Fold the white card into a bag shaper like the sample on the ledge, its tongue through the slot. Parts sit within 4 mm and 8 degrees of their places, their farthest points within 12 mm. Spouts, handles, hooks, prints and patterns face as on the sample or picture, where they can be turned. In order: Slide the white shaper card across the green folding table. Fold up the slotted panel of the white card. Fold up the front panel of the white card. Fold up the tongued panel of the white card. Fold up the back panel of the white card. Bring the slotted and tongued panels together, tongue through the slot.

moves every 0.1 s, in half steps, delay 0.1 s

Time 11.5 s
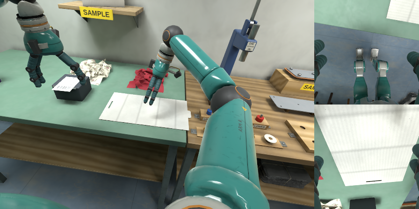C538 R500594390474597498489495401124t500429647i512570648m488570648e550558327 L431567356510599505600490501110t500565646i512437647m488437647e361520316

R495544516t500501500i500499500m500499500 L509528478510500479500t500495500i500511500m500511500
R492544515t500505501i500495501m500495501 L508528480510500479500t500495500i500511500m500511500
R493544513t500491496i500506497m500506497 L506530481511500478500t500494500i500510500m500510500
R496538509t500493497 L506532481511500478500t500492500i500504500m500504500
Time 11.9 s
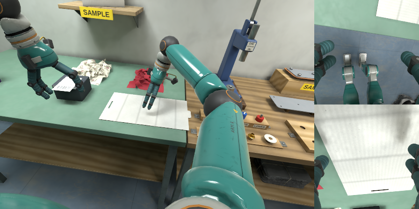C538 R498604393474597498489495401111t500436648i512565649m488565649e547563328 L433573351524596512597476500090t500557646i512450647m488450647e352524311

R499530507 L505534484510500479500t500491500i500504500m500504500
R499520503 L504534487510498479500t500494500i500500499m500500499
R497514499i500501500m500501500 L503534489510498479500t500498500i500506500m500506500
R495506491 L503536492510500479500i500502500m500502500
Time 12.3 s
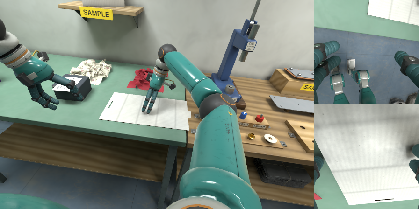C538 R498611395474597498489495401123t500430645i512569646m488569646e545566329 L435580348539590520592461498075t500548646i512456647m488456647e343529306

R492504479 L503536492511500478500t500497499i500501500m500501500e469520471
R486504464 L502536495511500478500t500494500i500504500m500504500e472520472
R482504451t500501501 L502536495510500479500t500486499i500510499m500510499e473520473
R478504439t500502501 L503538496510498479500t500499500i500499500m500499500
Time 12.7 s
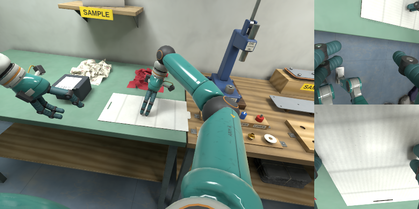C538 R496611391474597499489496401126t500428645i512571646m488570647e548567327 L435587346552581527585447495069t500545646i512458647m488458647e337534300

R474502432500502500500 L501538497510498479500
R473502429 L499536498507500478500t500506500
R473502433t500503501e529506483 L499536498504500478500i500497500m500497500
R478502444i500498501 L500538500500500478500
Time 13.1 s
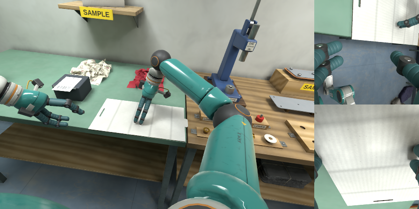C538 R491611377474597499488496401126t500428645i512571646m488570647e555570323 L436595345564570532576435491067t500543646i512458647m488458647e332539295

R484502459 L501538502497500477500
R485490476499502498500 L502538504497500477500
R481478489500502496500t500503501i500497501 L501538502497500477500
R461472495502500495500t500501500i500499500 L500536500497500477500
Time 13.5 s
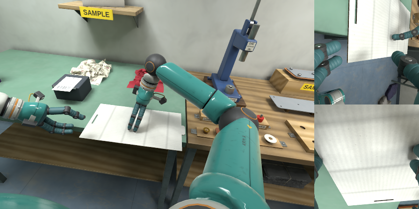C538 R487610368475597499487496401124t500429646i512570647m488570647e558570322 L436602345575559532564423492069t500544645i512457647m488457647e330545293

R439476495503498492500t500499500 L499536503497500477500
R427488497502498490500 L499530503497502481500
R424498496503500492500i500501500 L499518503498500483500
R433508496502500495500 L498508501501500488500
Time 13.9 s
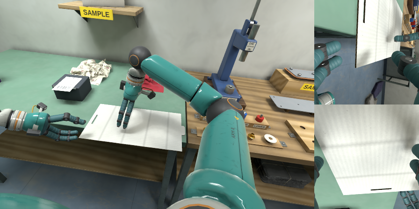C538 R476606368480598500488498401123t500429646i512569647m488570647e548567327 L436610346583547530551414494069t500544645i512457647m488457647e328554292

R448512495502500495500
R470510498
hold
hold
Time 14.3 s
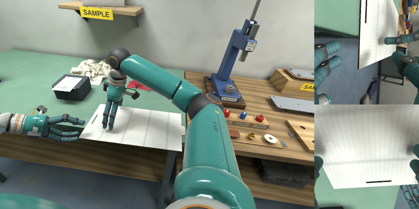C538 R464608367484599502488500401124t500429646i512570647m488570647e538568331 L436611346585542531546412494069t500544645i512457647m488457647e327560290

hold
R502506499500498500500 L513500498
R502512499 L525500496498498501500
R504516498500498500500 L530498493
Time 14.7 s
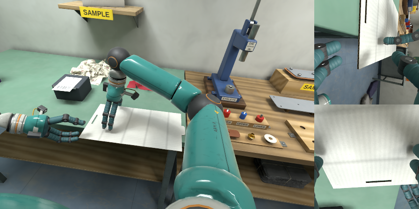C538 R464608367484599502488500401124t500429646i512570647m488570647e538568331 L437611346585542531546412494069t500544645i512457647m488457647e328559291

R502518499500498500500 L530494493
R502520499500498500500e504506498 L530490493500498500500e542426551
R499520498 L522486495e536436535
L508480498e517460511
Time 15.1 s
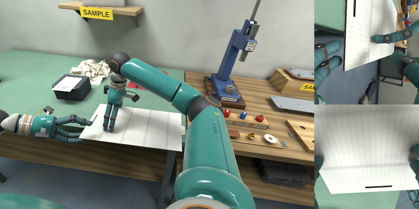C538 R465611367484599501490499401124t500429646i512571646m488570647e538569330 L444609344585542531546411495069t500544645i512457647m488457647e335546301

L502468499e502466495
R501518497i500498500 L506456499e506462495
Rt500500499 L515450499e513454500
Ri500498501 L524454499i500504500e519452506
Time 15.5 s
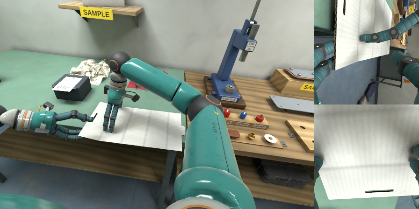C538 R465611367484599501490499401125t500429646i512571646m488570647e538569331 L446603344585543532546412495072t500544645i512454647m488456647e338537302

L529460499i500506500m500504500e526454511
Rt500501500i500497502 L532470497m500506500e531458518
Rt500501501 L534478496i500506500m500507500e532462519
Ri500496502 L532486497i500506500m500508500e531476520
